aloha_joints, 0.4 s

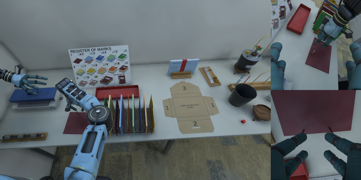R joints 78 10 -89 65 79 -83 -31, 536 -21 107, 1 0 -100, 6 100 0, 30, tips 19 -23 131, 19 23 131, -19 23 131, -19 -23 131. L joints 52 23 -11 58 -94 102 -136, 587 175 256, 0 -87 -49, -87 -24 43, 112, tips 19 66 131, 19 -66 131, -19 -66 131, -19 66 131. Torso joints 739. Base. Camera 106 -427 909, 58 6 -81, 6 -100 -3
[0.913, 0.394, -0.186, 1.008, -1.635, 1.780, -2.369, 1.00, 0.019, 0.066, 0.131, 0.019, -0.066, 0.131, -0.019, -0.066, 0.131, -0.019, 0.066, 0.131, 1.356, 0.172, -1.560, 1.136, 1.383, -1.451, -0.539, 0.27, 0.019, -0.023, 0.131, 0.019, 0.023, 0.131, -0.019, 0.023, 0.131, -0.019, -0.023, 0.131, 0.739, 0.000, 0.000, 0.000]

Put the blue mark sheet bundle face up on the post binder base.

[0.913, 0.395, -0.186, 1.009, -1.636, 1.780, -2.368, 1.00, 0.019, 0.066, 0.131, 0.019, -0.066, 0.131, -0.019, -0.066, 0.131, -0.019, 0.066, 0.131, 1.541, 0.214, -1.475, 1.218, 1.509, -1.641, -0.511, 0.15, 0.019, -0.017, 0.130, 0.019, 0.014, 0.129, -0.019, 0.014, 0.129, -0.019, -0.014, 0.129, 0.739, 0.000, 0.000, 0.000]
